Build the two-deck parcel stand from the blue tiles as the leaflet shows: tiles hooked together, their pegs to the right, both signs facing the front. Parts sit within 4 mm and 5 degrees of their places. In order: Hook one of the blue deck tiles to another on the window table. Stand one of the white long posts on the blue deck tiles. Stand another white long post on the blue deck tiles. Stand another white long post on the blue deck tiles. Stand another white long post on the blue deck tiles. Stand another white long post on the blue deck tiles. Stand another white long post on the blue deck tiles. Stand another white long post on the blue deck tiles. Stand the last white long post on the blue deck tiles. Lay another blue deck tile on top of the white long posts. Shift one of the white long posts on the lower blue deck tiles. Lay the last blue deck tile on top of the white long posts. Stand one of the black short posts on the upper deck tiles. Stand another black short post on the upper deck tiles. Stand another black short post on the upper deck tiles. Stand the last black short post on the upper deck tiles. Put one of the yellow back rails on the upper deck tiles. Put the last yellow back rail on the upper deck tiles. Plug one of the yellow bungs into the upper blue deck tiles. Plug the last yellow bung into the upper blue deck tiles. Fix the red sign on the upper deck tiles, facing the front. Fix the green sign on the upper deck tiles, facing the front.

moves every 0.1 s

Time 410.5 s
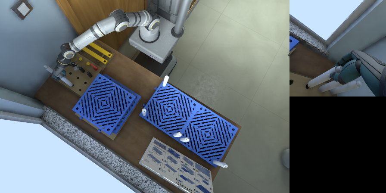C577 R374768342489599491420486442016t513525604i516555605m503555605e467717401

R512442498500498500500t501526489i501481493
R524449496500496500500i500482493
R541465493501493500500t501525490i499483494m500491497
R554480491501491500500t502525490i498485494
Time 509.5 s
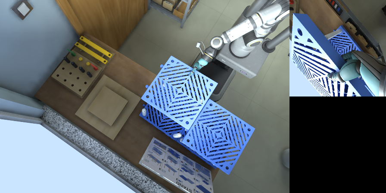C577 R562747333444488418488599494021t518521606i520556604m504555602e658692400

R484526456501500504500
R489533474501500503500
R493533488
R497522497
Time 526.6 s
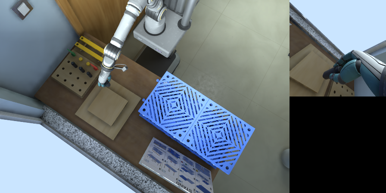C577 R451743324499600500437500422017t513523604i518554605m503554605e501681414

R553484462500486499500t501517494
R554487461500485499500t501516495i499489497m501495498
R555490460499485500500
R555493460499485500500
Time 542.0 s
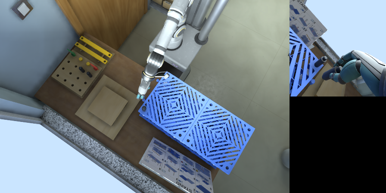C577 R501737306493599490450488414017t513524604i517554605m503555605e544675405

R556500462500489499500t502522492
R554500459500489499500
R552500455500489499500t501521493i500487496
R549500452500489499500
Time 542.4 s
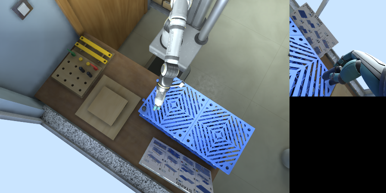C577 R520737292495599490462488408017t513525604i517554605m503555605e540676399

R547500450500489499500t501519493i500488496m500493497
R545500449500489500500e477516457
R545500449499489500500t501518494i499489497m500494498
R545500449499489500500
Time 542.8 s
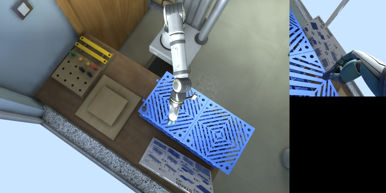C577 R536737274497599489474489404017t513525604i518554605m503555605e532681384

R546499449499489499500
R545499449499489499500i500489496
R544500450499489500500t501516494
R539505456499490500500
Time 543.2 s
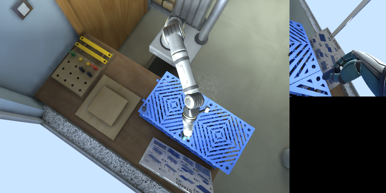C577 R552737257498599489487489401017t513524604i518554605m503555605e533692366

R532510464500492500500
R521517476t501519494i499489496m501493497
R511522487499497500500t501522493i499487496m501492497
R503518495t502523492i499487495
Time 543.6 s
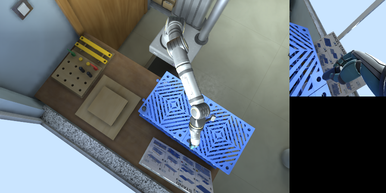C577 R560744249499599489492489401017t513524604i518554605m503555605e538703356

Rt501516495i499491497m501494498
Rt501514496m501495498
Rt501513496i499492498
hold
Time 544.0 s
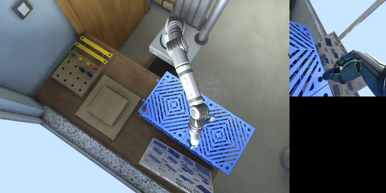C577 R560745248499599489493489401018t513524604i518554605m504555605e538703356

Ri499492498
hold
R498499502
hold
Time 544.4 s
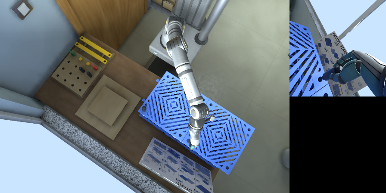C577 R560745249499599489493489401018t513524604i517554605m504555605e538703356

R498498502
hold
hold
hold
R500504501
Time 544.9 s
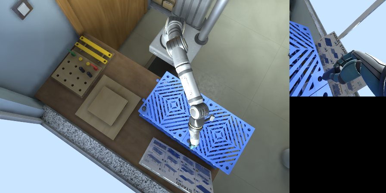C577 R560745249499599489493489401018t513524604i517554605m504555605e538702356

R501509501
R501512501
R500512501
R499511501
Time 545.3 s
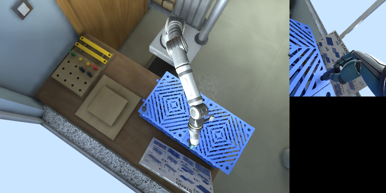C577 R561748249499599489493489401018t513524604i517554605m504555605e538703356

R499509501
R499506501
hold
hold
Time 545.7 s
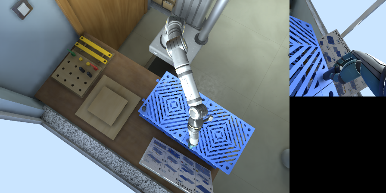C577 R561751249499599489493489401018t513524604i517554605m504555605e537703356

hold
R499502500t501510497i500494498m500496498
R499505500t500503499i500498499m500499499
R499506501t500499500i500501500m500501500
R499504501t500499500i500502500m500501500
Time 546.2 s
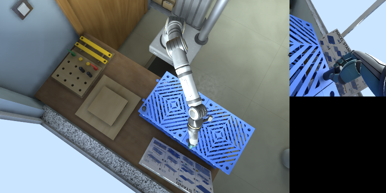C577 R561753249499599489493489401020t513523604i518555605m504556605e537703356

Rt500498500i500502500m500502500
R499498500t500498500i500502500m500502500
R499486500t500494500i500506500m500506500
R498472501t500489500i500511500m500511500
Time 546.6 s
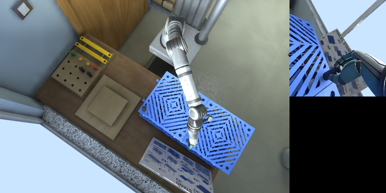C577 R560752249499599489493489401025t513521604i518558605m504559605e538703356

R494462504500501500500m500509500
R488460509500502500500
R475470519501504499500e485481518
R461481528501507499500
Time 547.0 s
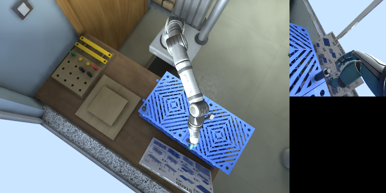C577 R557740251499599489491489401044t513511604i518568605m503568605e536699359

R449492536501509499500
R444497540501510500500
R442499542501510500500
R442500542502510499500
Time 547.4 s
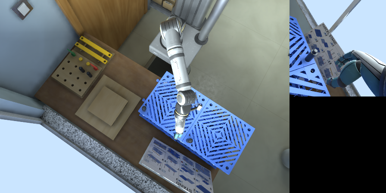C577 R539738264498599489480489403044t513511604i518568605m503568605e529688372

R442500542502510499500
R442500541502510499500
R441499541502511499500
R442499541502511499500
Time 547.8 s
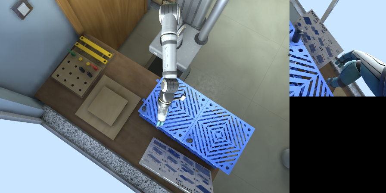C577 R519738278499600491468491406044t513511604i518568605m503568605e528681386

R442500542502511499500
R442500542501510500500
R441500542501510500500
R441499541501510500500
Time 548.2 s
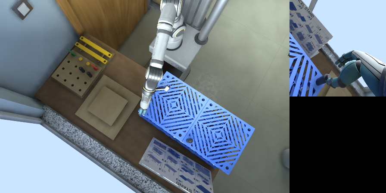C577 R499738292498600492456492410044t513511604i518568605m503568605e530678395

R442500541502511499500
R442500541502511499500
R442503541502510499500
R442506541501510499500e490501510
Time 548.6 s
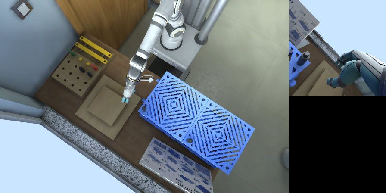C577 R479738306498600494445494416044t513511604i518568605m503568605e530677399

R443511541501510500500
R443516541501510500500
R445521539501510500500
R446525538501510499500
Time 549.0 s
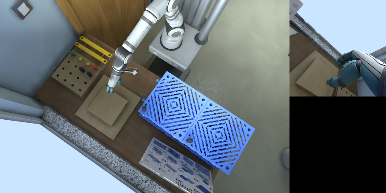C577 R459743320498600495436495423044t513511604i518568605m503568605e524678401

R447529538501510499500
R448531538501509500500
R449532537501509500500
R448531536501509500500
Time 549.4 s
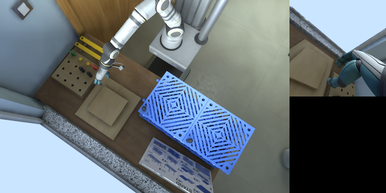C577 R441753333499600497428497431044t513511604i518568605m503568605e514682403

R449532536501509500500
R448532537501509500500
R449532537501510500500
R448532537501510500500
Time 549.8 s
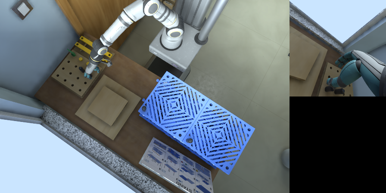C577 R423765345500600498421498439044t513511604i518568605m503568605e503689404

R449532536501509500500
R449532537501509500500
R449532537501509500500e467537507
R450533536501509500500e469542506
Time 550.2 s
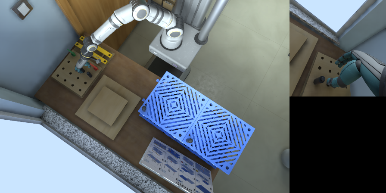C577 R405776358500600499414500448044t513511604i518568605m503568605e492700405

R455538531501508500500
R464543525501507501500
R477543515
R489537507500502501500
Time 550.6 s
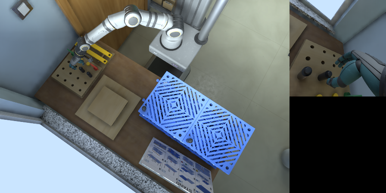C577 R392788367501600500411501455044t513511604i518568605m503568605e483715406

R497523501
hold
R500502500
hold
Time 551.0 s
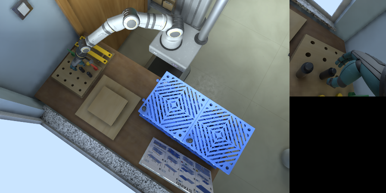C577 R390796368500600500410500456044t513511604i518568605m503568605e481719406

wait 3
R501500499
R501500498
hold
hold
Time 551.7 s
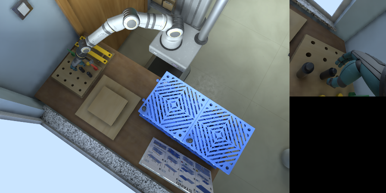C577 R391796368500600500410500456044t513511604i518568605m503568605e481719405

hold
R500505500t500503500i500497500m500498500
R501511500t500509500i500492500m500492500
R501515500t500512500i500488500m500488500
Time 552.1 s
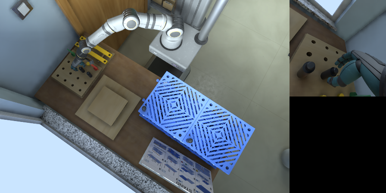C577 R391798368500600500410500456035t513515604i518563605m503564605e481720405

R500515500t500512500i500488500m500489500
R500510499t500502500i500498500m500499500
Rt501514496i499491497m500496498
Rt503526490i499483494m500492497
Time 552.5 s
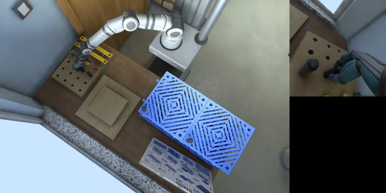C577 R391802368500600500410500456019t513524604i517556605m503557604e480722405

Rt502523492i499484495m500492498
R500499500t502519493
Rt502522491i499484494m501492497
Rm501493497
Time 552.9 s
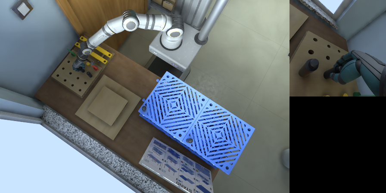C577 R391802368500600500410500456017t513525604i517555605m503556604e480722405

R500498500t502521492
R500487500i500485495m500493498
R500473500t502520493
R501455499t502519493i500486495m500494498
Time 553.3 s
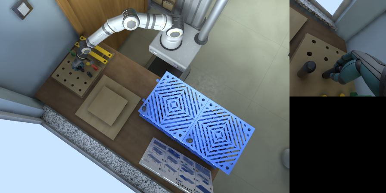C577 R391798368500600500410500456017t513525604i517555605m503556605e481720405

R503443498t502518494i500487496
R511438493500499500500t501517494
R522441488500497500500t501516494i500488496
R535450480500495500500t501517494
